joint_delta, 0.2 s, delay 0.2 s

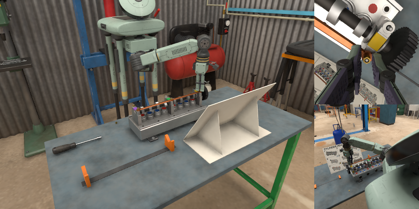R joints 38 107 -74 87 -73 107 18, 743 72 185, 0 0 -100, -59 81 0, 15. Torso joints 602. Base. Camera 1553 -669 652, -77 44 -47, 51 86 -3

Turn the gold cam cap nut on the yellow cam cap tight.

R500494506503494503048500
